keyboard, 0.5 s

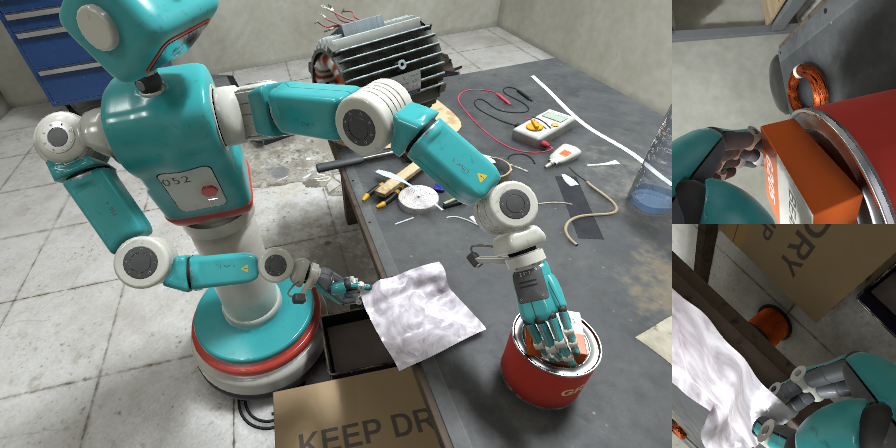R 3 535 434, 97 -21 -11, 21 98 -2, 0, tips 11 27 81, 16 36 82, 4 35 82, -6 27 41, -14 26 37. L 225 449 279, 58 79 -20, 32 0 95, 57, tips 11 2 82, 15 -64 82, 3 -64 83, -8 -77 76, -19 -75 63. Camera 552, -6 66 75, 100 10 0

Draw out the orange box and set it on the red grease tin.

L> a2 z5 thumb -1 24 -1 index 0 -17 -1 middle 1 -11 0 ring 0 -5 -2 little 0 -3 -3
